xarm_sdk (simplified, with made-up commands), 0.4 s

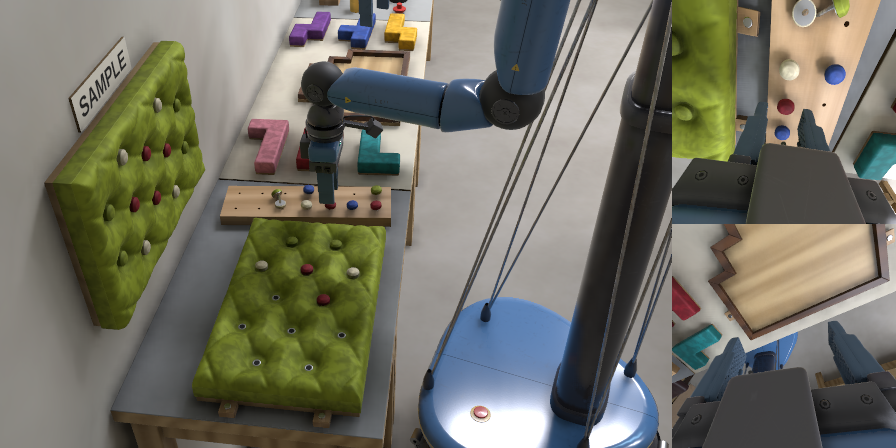R 506 -259 219, 0 0 -100, 0 -100 0, 94. L 415 222 70, -1 1 -100, 26 -97 -1, 36. Base. Camera -65 1231 886, 33 -71 -63, -92 -40 -3
right.set_servo_cartesian([506.2, -258.9, 218.6, 180.0, 0.0, 0.0])
right.set_gripper_position(850)
left.set_servo_cartesian([414.7, 222.5, 69.7, -179.4, 0.3, 15.1])
left.set_gripper_position(326)
base.move(0.0, 0.0, 0.0)

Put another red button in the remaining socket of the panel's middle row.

right.set_servo_cartesian([505.9, -258.6, 218.8, 180.0, 0.0, 0.0])
left.set_servo_cartesian([415.9, 220.3, 67.5, -179.7, 0.2, 15.1])
